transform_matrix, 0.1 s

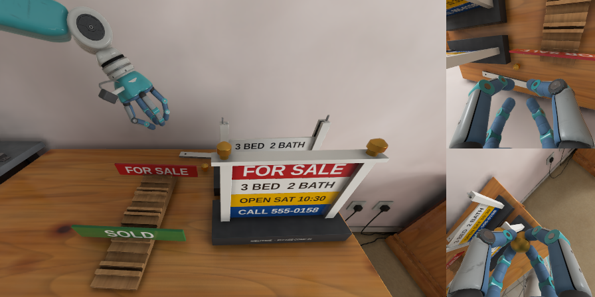R 456 -177 336, 44 11 -89, -81 -38 -44, 21, tips 0 -17 123, 17 0 123, 0 18 123, -17 0 123. L 432 370 222, 16 -38 -91, -91 30 -29, 28, tips 0 20 123, 21 0 123, 0 -21 123, -21 0 123. Base. Head 26 37. Camera 154 38 428, 72 35 -60, 44 -90 0
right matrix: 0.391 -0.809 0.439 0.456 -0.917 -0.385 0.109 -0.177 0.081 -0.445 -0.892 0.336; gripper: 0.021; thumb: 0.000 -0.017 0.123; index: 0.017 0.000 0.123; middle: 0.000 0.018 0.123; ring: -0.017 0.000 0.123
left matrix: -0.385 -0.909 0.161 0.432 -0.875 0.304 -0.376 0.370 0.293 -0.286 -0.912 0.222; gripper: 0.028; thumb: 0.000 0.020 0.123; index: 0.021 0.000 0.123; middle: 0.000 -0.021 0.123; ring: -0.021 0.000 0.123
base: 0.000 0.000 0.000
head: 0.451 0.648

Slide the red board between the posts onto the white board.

right matrix: 0.391 -0.809 0.440 0.456 -0.917 -0.384 0.108 -0.177 0.081 -0.445 -0.892 0.336; gripper: 0.006; thumb: 0.000 -0.006 0.117; index: 0.002 -0.002 0.116; middle: -0.002 0.001 0.114; ring: -0.002 -0.002 0.116
left matrix: -0.389 -0.909 0.147 0.401 -0.873 0.313 -0.374 0.398 0.294 -0.273 -0.916 0.190; thumb: 0.000 0.021 0.123; middle: 0.000 -0.020 0.123; ring: -0.022 0.000 0.123
head: 0.450 0.648
